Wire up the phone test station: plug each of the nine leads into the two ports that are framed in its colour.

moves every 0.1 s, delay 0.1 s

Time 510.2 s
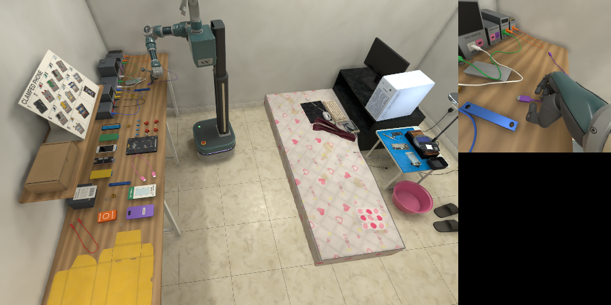C553 R335818674458591503487491599012t517528606i517566608m506543574r490540566l479539559e347738714

hold
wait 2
R499502501500496500500
R497504502500492500500
R494507505500487500500
R492510506500484500500
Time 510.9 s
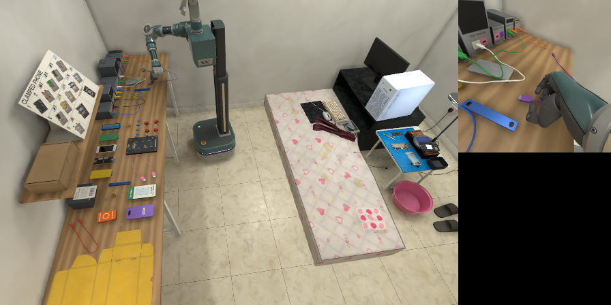C553 R334820674458591498477491597012t517528606i517566608m506543574r490540566l479539559e347737716

R492513505499486500500
R494514503499490500500
R497514501500494500500
R499513500
R501509499
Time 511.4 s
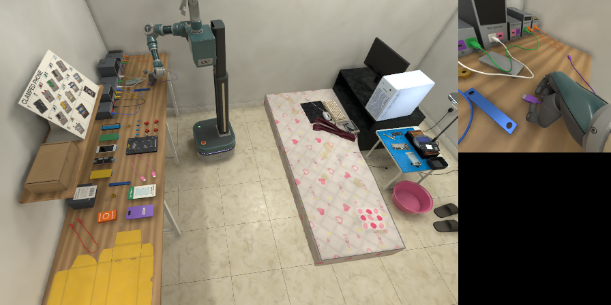C553 R331828676460591491462492592012t518528606i517566608m506543574r490540566l479539559e348738719

R501505499
hold
hold
Rt499500502i500497500
Rt500502502i501495500
Ri501495500
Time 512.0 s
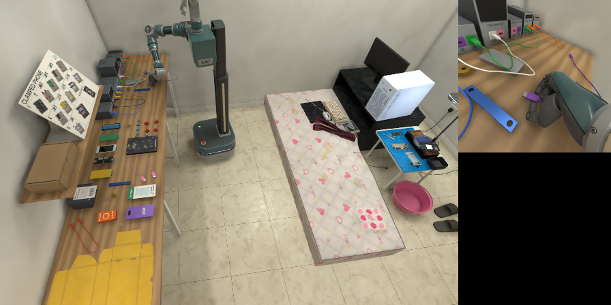C553 R331828676460591491461492592010t518529605i517565608m506543574r490540566l479539559e348739719

Rt500503501i501495500
R500503501t499503501i500495500
Ri500497500
Rt499502499i500496497m500500499r500500499l500500499
Rt500507497i502491494m500500497r500500497l500500498
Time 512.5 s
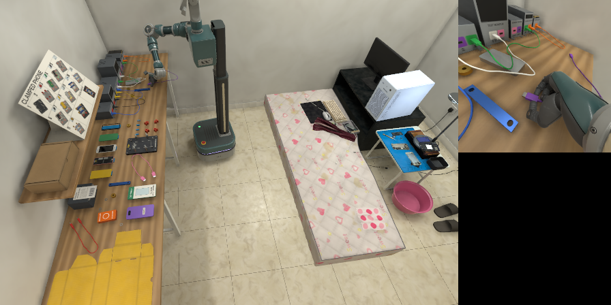C553 R331828676459591491461492592005t518532606i518560609m506543574r490540566l479539559e348739719

Rt501512495i503487492l501500497
Rm500500497r500500497
Rt500513495i502486493m500500497r500500497l501501497
Ri500486492m500500497
Rm500500497r500500497l500500498
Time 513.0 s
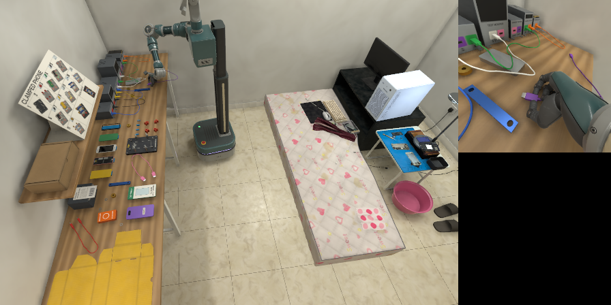C553 R331828676459591491461492592003t519533605i522559608m506543570r490540562l479539556e348739719

Rt501512494m500500497r500500497l500500498
hold
R501502501t501515492i502483489m500500497r500501497l500501498
R501500501t502517491i503481488m500500497
R501496500t501517491
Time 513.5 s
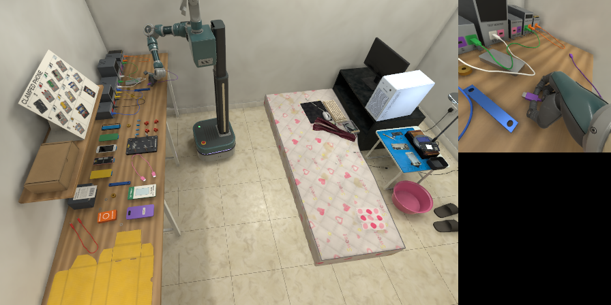C553 R331828676460591491461492592004t519533606i519559608m506544565r491541558l479540552e348738719

R501489500m500501498r499501499l500501499
R499481498t501515491i504484490
R493473497500502500500t500511494i502488493m500501499r499501499l500501499
R484470495500504500500t500507496i502491495m500501499r500501499l500501499
R471470493500505500500
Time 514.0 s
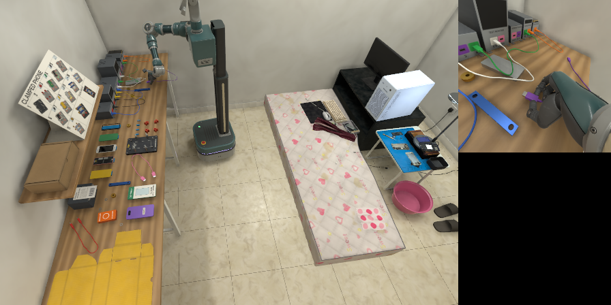C553 R329820675460591492463492593004t519533606i518559608m506545563r490542556l478541551e348732721

R461475492501507501500r500501499
R451482490500508501500
R446491488500509500500
R445502488500509500500t500508496
R448511489500509501500t500510495i502489494m500500501
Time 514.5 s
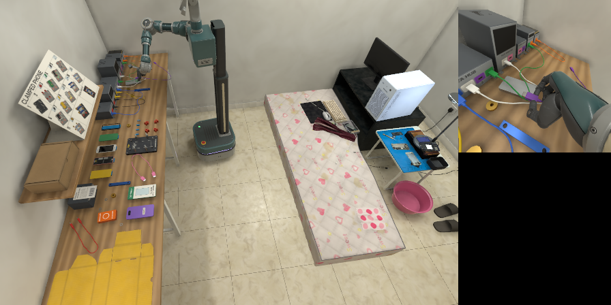C553 R305811671459591498476492597004t519533606i519559608m506545562r490543555l478542550e346729714

R455517491500507501500t500512493i502487492
R465518492500506501500t501514492i503485491
R477516495500504501500t502516491i504484490
R486512497t502518490i504482489
hold
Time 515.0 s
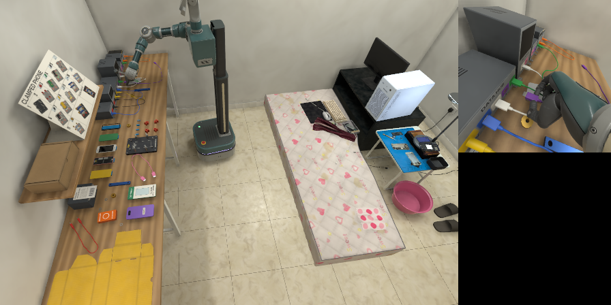C553 R286819668459591503487491599004t519533606i518559608m506545563r490543555l478542550e346737702

Rt500514493i503485492m500500499
Rt500510495i502489494r500501499
Rt500509496i502490495r500501500
R501500499
hold
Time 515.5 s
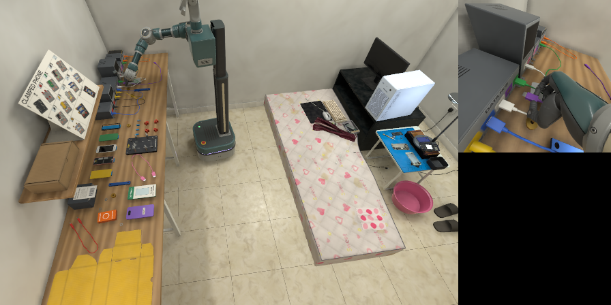C553 R285820668458591503487491599004t518533606i518559609m506545562r490543555l478542550e346738701

hold
hold
hold
R495500498499500500500
R489500497498500501500
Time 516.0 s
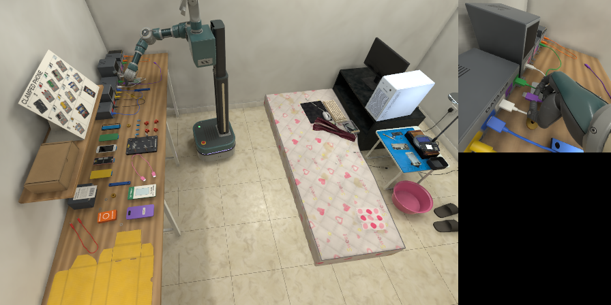C553 R284820668458591502487492599004t518533607i518559609m506545562r490544555l478542550e346738701

R485501497497499501500
R486501497497499501500
R491500498498499501500
hold
hold
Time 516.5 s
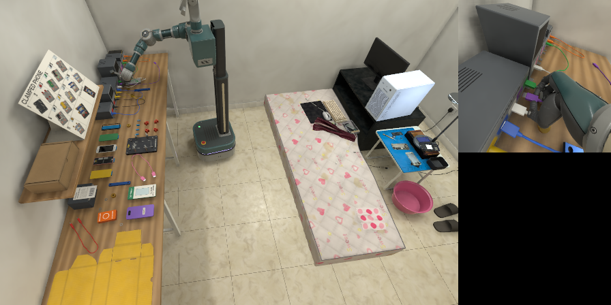C553 R278821667457590498486495599004t517533606i518559609m506545562r490544555l478542550e346739700

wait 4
R500500499499501500500
R498500499499502500500
R496500499499503500500
R495500499500503500500
R496500499500503500500t501511494i502487493m500500501
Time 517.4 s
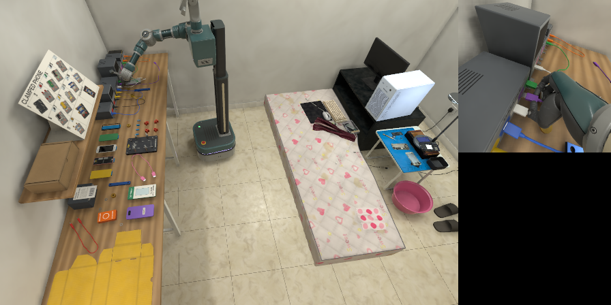C553 R277821667457590498489497599004t517533606i518559609m506545562r490544555l478542550e346740698

R496500499500503500500t502513493i503486492
Rt502515492i503484490
Rt503517491i504483489
Rt504518490i504481488
Rt504519489i504480487
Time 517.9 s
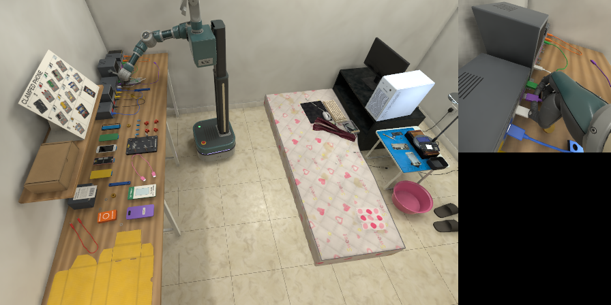C553 R277820667457590500492497600004t516533606i518559609m506545563r490544555l478542550e346741696

hold
hold
hold
hold
R500501500500499500500
R502501500501498500500
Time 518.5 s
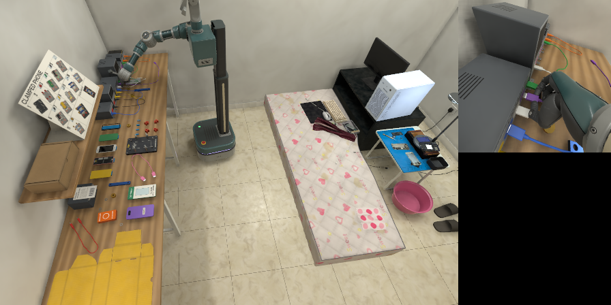C553 R277820667457590500492497600003t516534606i518558608m506545563r490544555l478542550e346741697

R504501501501497500500
R506501501t504520488
R506500500500498500500
hold
hold
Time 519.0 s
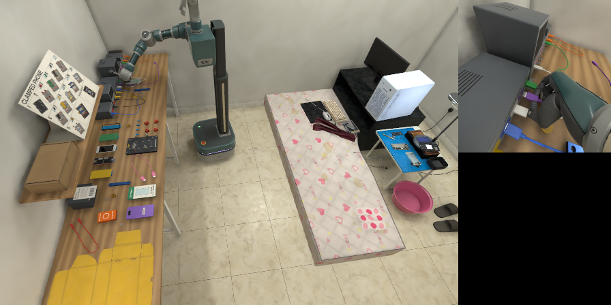C553 R278821667457590498489496599004t518533606i518558608m506545563r490544555l478542550e346740699

Rt502517491i504484490m500500499
Rt501512494i502488493
Rt501510495i502490495
R501500500
hold
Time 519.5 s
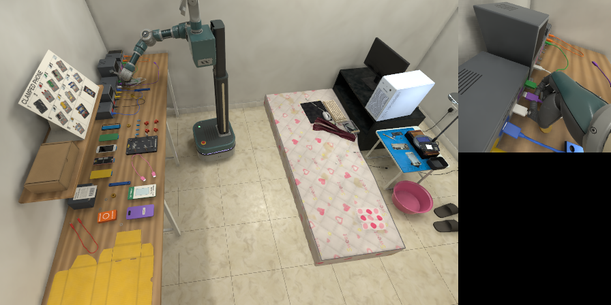C553 R278821667457590498488496599004t518533607i518558609m506545562r490544555l478542550e346740699

hold
hold
hold
R500499499500499499500
R498499499499498497500
R496499499
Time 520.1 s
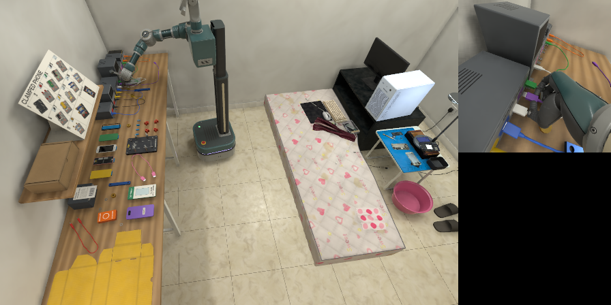C553 R277821667460591497487497599004t517533607i518558609m506545562r490544555l478542550e346739699

R496499499499499498500
R496499498500501499500t501511495i502488494m500500501
R495499498500502500500t502513493i503486492
Rt502515492i503485491
Rt502517490i504483489
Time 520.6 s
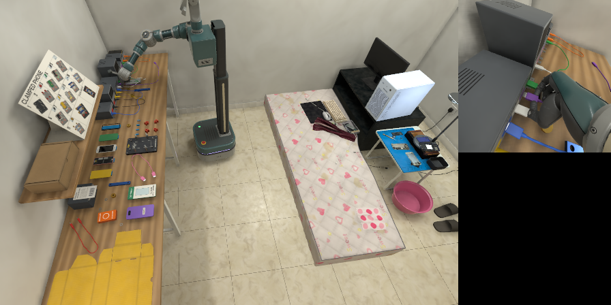C553 R277821666461592498489498599004t517533606i518558609m506545563r490544555l478542550e346740697

Rt502519489i504482488
Rt503521488i505480487
hold
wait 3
R498500500500498500500
R501500500499497500500
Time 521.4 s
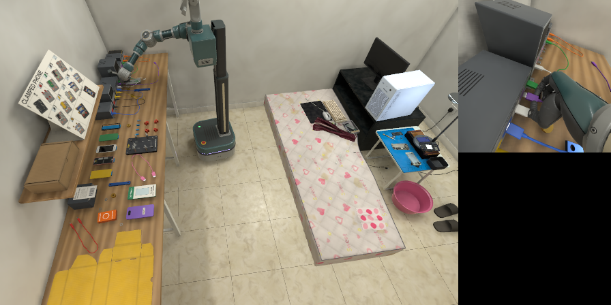C553 R277821666461592498489498599004t517533606i518558608m506545563r490544555l478542550e346740697

R503500501499496500500
R505500500499496500500
R504499500
hold
Rt502516491i503484490m500500499
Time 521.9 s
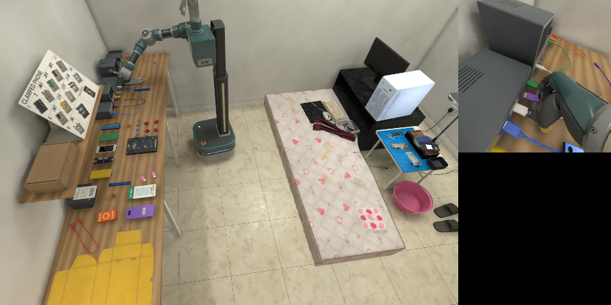C553 R278821667461592495485499599004t517533606i518558608m506545563r490544555l478542550e346739701

Rt502511494i503488493
Rt502510496i502490495
R500499499t502511495i500489494
Rt501510495i496490495
Ri500489494
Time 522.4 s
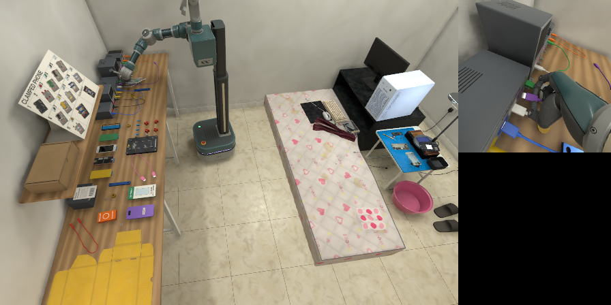C553 R278820667461592495485499599004t517533607i520558609m506545562r490544555l478542550e346739701

Rt502513493i502487492
Rt502510495i502489494
hold
hold
R500500500501502499500t501510495
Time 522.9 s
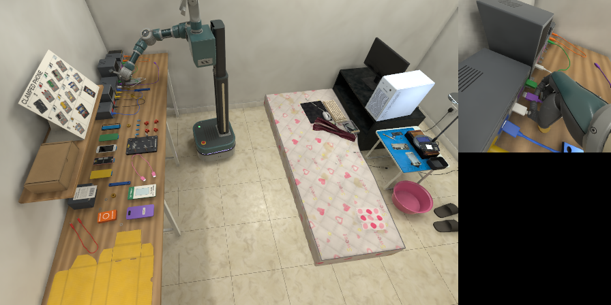C553 R278821667461592495485499599004t517533607i518558609m506545562r490544555l478542550e346739701

R498500500501503499500
R497501500501504499500
R496501500500504499500
R495501500500504499500t502512494i503488493m500500501
R495501500500503500500t502514493i503486492
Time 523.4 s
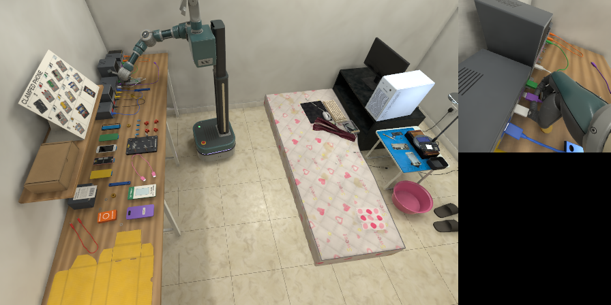C553 R277821667463593498490498600004t517533607i518558609m506545562r490544555l478542550e346741697

Rt502516491i502484490
R493502500500500500500t502518490i501483489
Rt503519489i503482488
Rt503520488i503481487
hold
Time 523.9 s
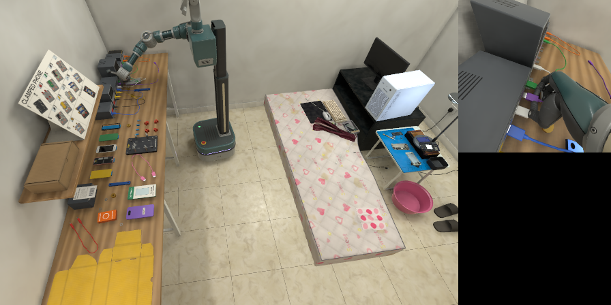C553 R277820667462593500494498600004t516533606i519558608m506545563r490544555l478542550e347741695

Ri504481488
hold
hold
hold
R499503501500499500500
R502503501500498500500
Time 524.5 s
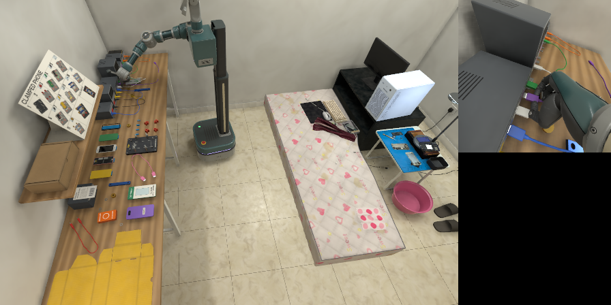C553 R277820667462593499493498600003t516533606i518558608m506545563r490544555l478542550e346741696

R504503502500497500500
R505502502499497500500
R505501501
R504501501500499500500
hold
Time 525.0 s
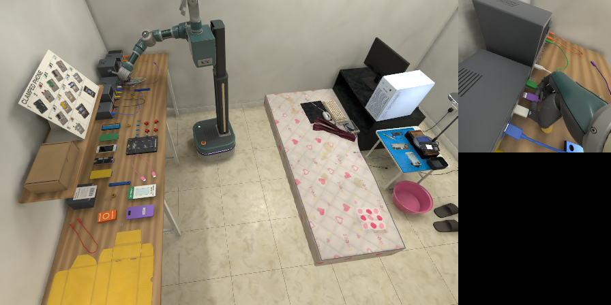C553 R278821667462593497490499599004t516533607i518557608m506545563r490544555l478542550e346740699

hold
hold
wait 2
R505500501502500500500
R510498503503500500500
R518493508504500501500
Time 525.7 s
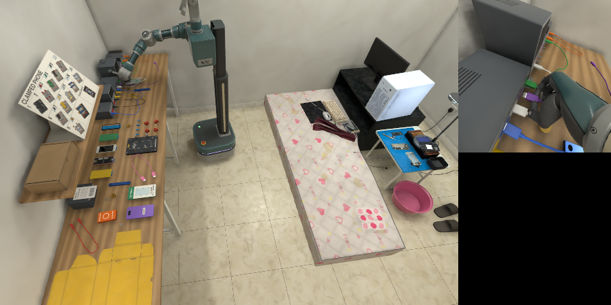C553 R279821668462593499490496599004t516533607i518558608m506545563r490544555l478542550e346739699

R526489516505499501500t503517490i503484490m500500499
R534486526504499501500t503512494i503488494
R539486535e502480543
R541489542501500501500t502514493i500486492
R543494545t503516490i495486491
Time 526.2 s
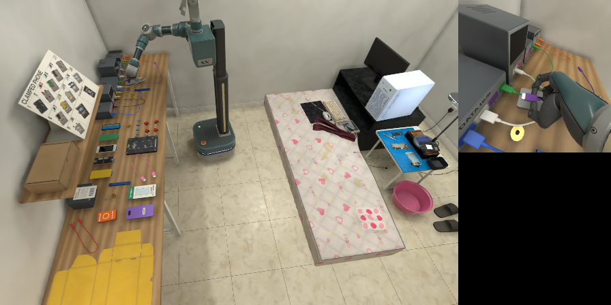C553 R294815679461592503488492599003t516533607i527556608m506545562r490544555l478542550e347731718

R543501545500499500500t504518489i497484490
R542506543500499501500t504520488i502481487
R540513540t503519489i504481488
R535519535t503520488
R526523525500500500500t503521487i504480486
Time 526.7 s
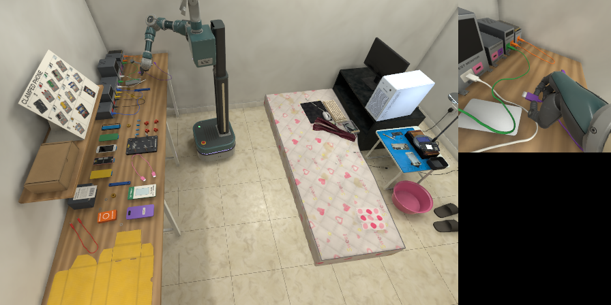C553 R315818701459591502487492599004t517533607i518558608m506545562r490544555l478542550e355730739

R516523515t503517491i504483490
R508518507t502512493i503487493r500500499
R503513502t502510495i502489495
R501508499
R501504499i502489494r499500500
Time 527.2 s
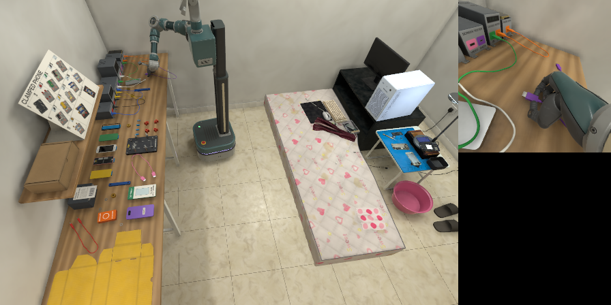C553 R321827707459591502487492599004t517533607i518558609m506545562r490543555l478542550e356735741

Rt501511495i502488493
Rt501513494i503486491r500500501
R500502499t501515493i503484490
Rt502517491i504482488m500500501
R501500500t502519490i504481487
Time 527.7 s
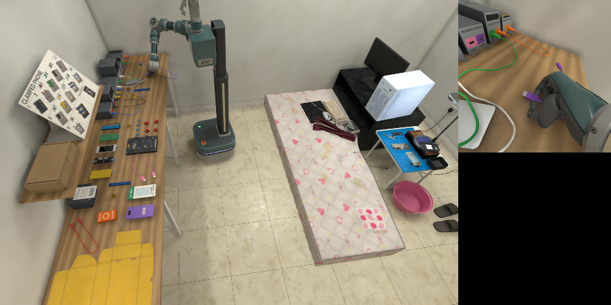C553 R321828707459591502487492599004t517533606i519558609m506545562r490543556l478542550e356735741

hold
Ri504481488
R501500499
R501499499
R501499500500500500500
hold
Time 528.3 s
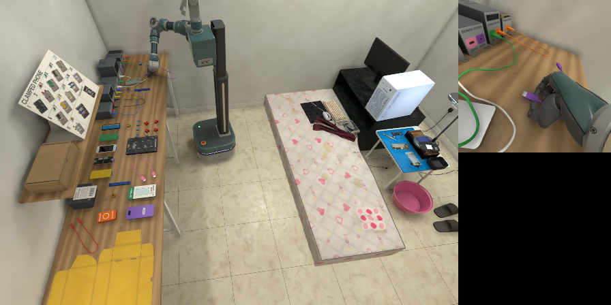C553 R321827707459591502487492599004t517533606i518558608m506545563r490543556l478542550e356735741

hold
Rt502518490i504482489
Rt501509496i502491495
Rt500499500i500499500
Ri500501500
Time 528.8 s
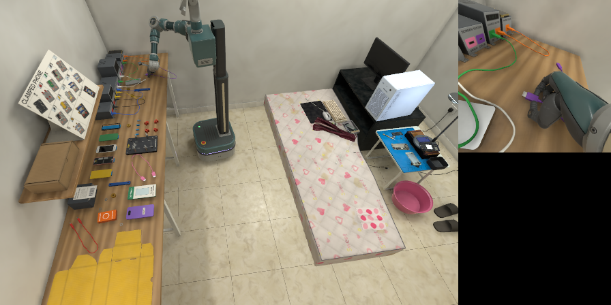C553 R321827707459591502487492599005t517532607i518559609m506545563r490543556l478542550e356735741

Rt500498500i500501500
R501500499t500498500i500501499
Rt500496500i500502499
Rt500493502i499507499m500499505r500500503l500499501
Rt500493501m500498507r500497506l501498505
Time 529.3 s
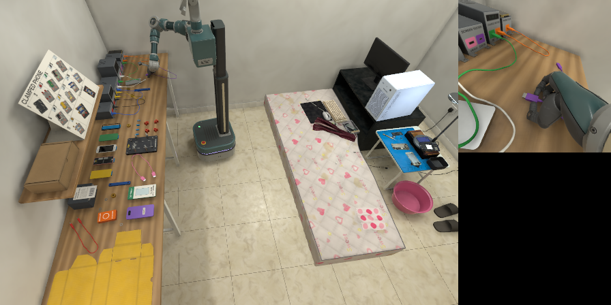C553 R321827707459591502487492599010t517529606i518563608m506545564r490543556l478542551e356735741

Rt500494500i500504499m500498508r500498504l500498504
Rm500500506r500498506l501499506
R501500499i500499500m500500504r500499505l500499504
Rl501499504
Rt499499500l500500502
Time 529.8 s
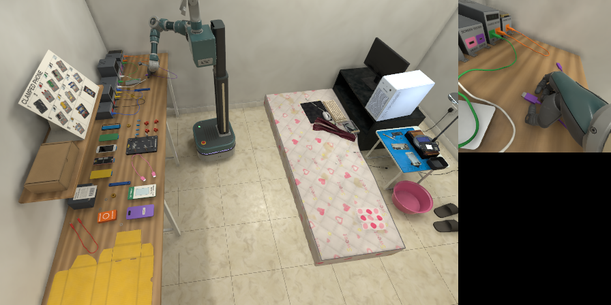C553 R321827707459591502487492599016t518524606i517566608m506543573r490540565l479539559e356735741

Rm500500501
Rt499500500
Rt499501500
R501498499
R502494499t499501501
R504488498501500501500t500501501
R507484496t501503500
R510483494
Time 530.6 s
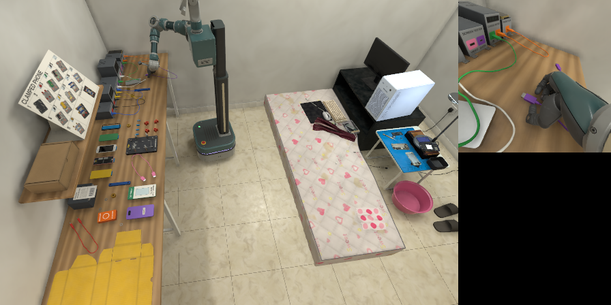C553 R322824707459591503487491599015t516525607i517566608m506543574r490540566l478539559e356733742

R511485494
R510488495t500501500
R508493496
hold
hold
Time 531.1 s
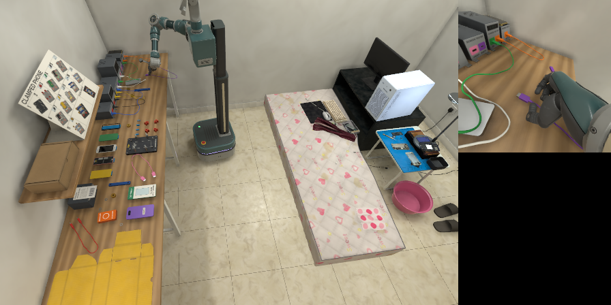C553 R326819704458591503487491599012t517528606i517566608m506543574r490540566l478539559e356731742

hold
hold
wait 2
R496503501500503500500
R492508503500506500500
R488514504500508500500
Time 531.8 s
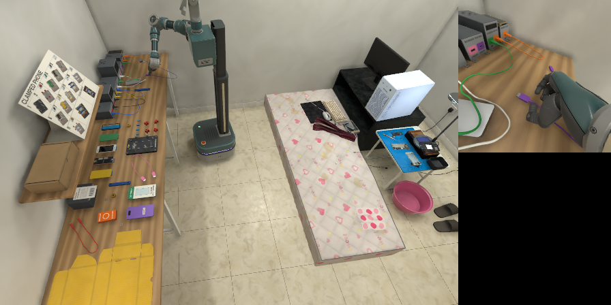C553 R323821705459591505492491599012t517528606i517566608m506543574r490540566l478539559e356732741

R488517504500507500500
R493516503500505500500
R498513501
R501509500
R501506499
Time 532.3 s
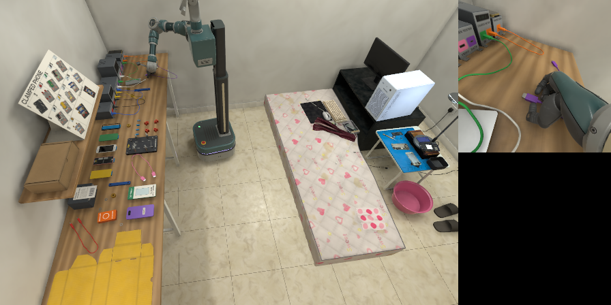C553 R320828706459591507498491600011t518529605i517566608m506543574r490540566l478539559e355737738

hold
hold
Rt500503502i501495500
hold
Ri500495500
Rt499502501i500495500
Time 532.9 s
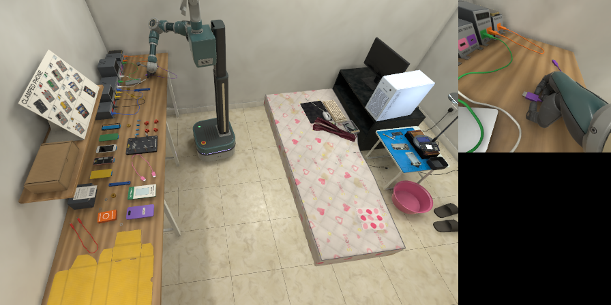C553 R320828706459591507498492600006t518532605i518562608m506543574r490540566l478539559e355737738

Rt499498501i500499500
Rt499502499i501495497m500500499r500500499l501500499
Rt500508497i502491494m500500497r500500497l501500497
Rt500512496i502488493
Rm500500497r500500497
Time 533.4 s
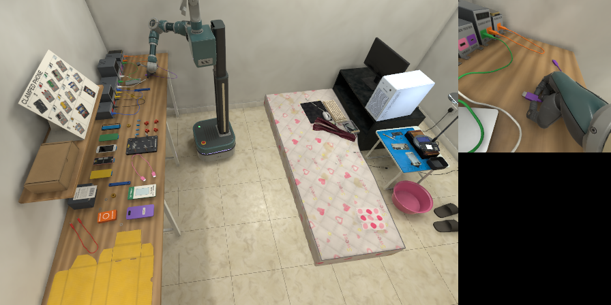C553 R320828706459591507498492600004t518533605i518560607m507543572r490540563l479539557e355737738

Rt501512495i503486493m500500497r500500497l500500498
Rm500500497l500500498
Rm500500497r500500497l501501498
Rm500500497r500500497l501501498
hold
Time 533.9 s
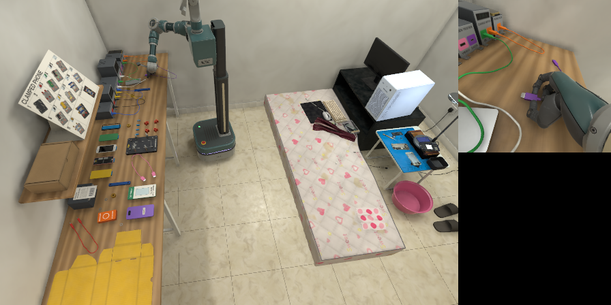C553 R320828706459591507498492600003t519533605i524560608m507543568r490540560l479540554e355737738

Rt501513494i497485491m500500497r500501498l500500498
R501501501t501516492i498482488m500500497
R501498501t502517491m500501498l500501499
R500491500t502518490i500480487m500501498r499501499l500501499
R500483498t503518491i503481488m500501499
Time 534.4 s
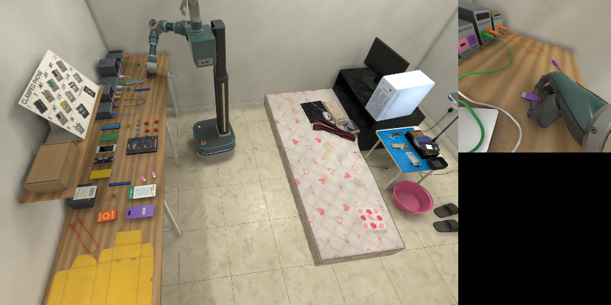C553 R320828706459591507498491600004t518534606i519560609m507544564r491541557l479541552e355736738

R496473492501499500500t501513493i502485491m500501498r499501499l500501499
R490467486t501509495i501489494r500501499
R480467475500498500500i502490495l500501499
R472472467500497500500t501509496r500502499e489485477
R465480459500496501500i502490495m500500501
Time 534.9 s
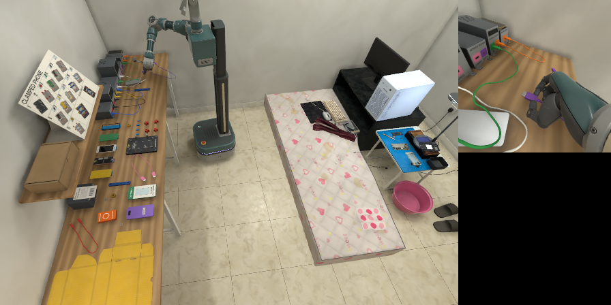C553 R312813698460591506495491599005t519533606i519559609m507545562r490542556l478542551e352729734

R461487455500496501500
R460499453500497500500t501510495i501489494
R461509454500497500500t501512494i502488493
R465518459500497501500t501514492i502486491
R471521467500497501500t501516491i502484490
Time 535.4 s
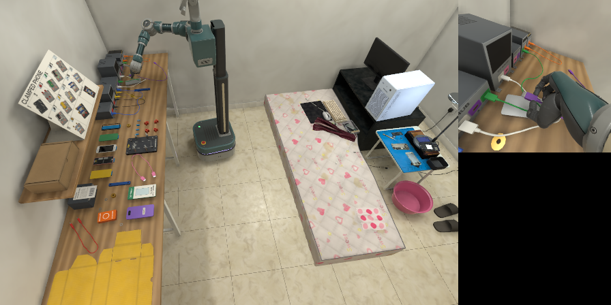C553 R293812677459591505490490599005t519533606i520559609m507545563r490543555l478542550e346733711

R480519477t502517490i501483488
R488515485499498501500t503519489i500481487
R495509493t503518490i503481488
R499503498t502514492i503486492m500500499
Rt501510495i502491495
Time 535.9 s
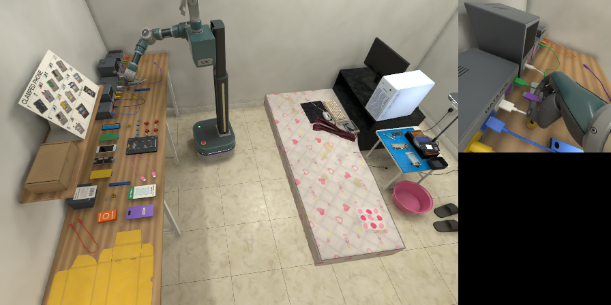C553 R285820668459591503488491599004t519533607i518559609m507545563r490543555l478542550e346738701

hold
Rt500509495
Rm500500501
hold
hold
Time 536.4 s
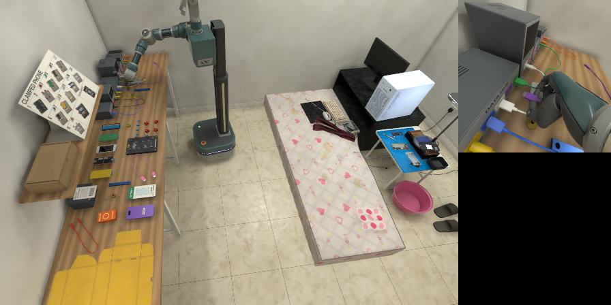C553 R285820668458591503487491599004t519533606i519559609m507545563r490543555l478542550e346738701

hold
R495500498499498500500
R489500497498497501500
R486500497497496501500
R487500497497496502500
R492500498498497501500t499509496i501489495
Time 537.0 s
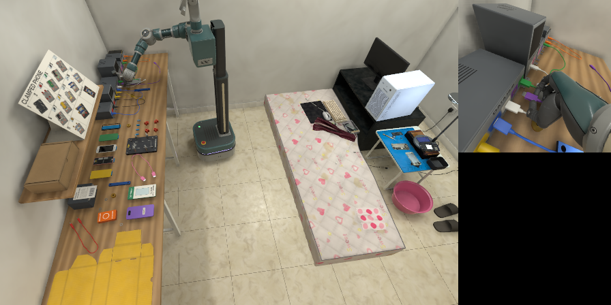C553 R280821667457590498483494598004t519533606i519559609m507545563r490543555l478542550e346739701

hold
hold
hold
hold
hold
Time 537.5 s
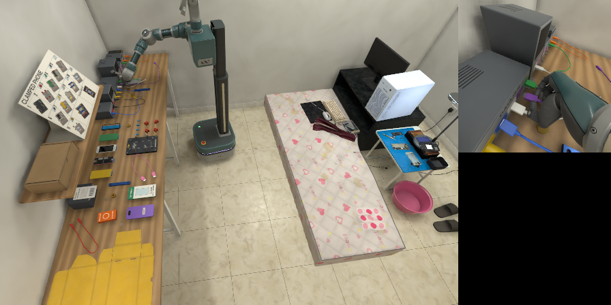C553 R279821667457590497482495598005t518533607i518559609m507545563r490543555l478542550e346739701

hold
R500499500500502502500
R498499499499503504500
R496500499499503504500
R495500499499503503500
R496499499500504501500t502511495i503488493
